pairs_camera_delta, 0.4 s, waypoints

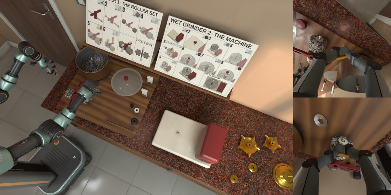R -398 -9 1286, -33 26 91, 1 96 -27, 5, tips 0 -15 145, 12 -6 140, -12 20 147. L -635 -185 1290, 25 42 87, -10 -89 45, 5, tips 0 15 145, 12 7 141, -12 -20 146. Base. Camera 1300, 0 -38 -92

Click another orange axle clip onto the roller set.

R: position x=-1 y=+1 z=+6 rotation rx=-0.9 ry=-0.7 rz=-0.2 grip=-5 thumb thumb_x=+0 thumb_y=+16 thumb_z=-7 index index_x=+0 index_y=-1 index_z=-1 middle middle_x=+0 middle_y=-24 middle_z=-10 | L: position x=+0 y=+0 z=+0 grip=-5 thumb thumb_x=+0 thumb_y=-16 thumb_z=-7 index index_x=+0 index_y=+2 index_z=-2 middle middle_x=+0 middle_y=+25 middle_z=-11 | base forward=+0 left=+0 turn_left=+0.0
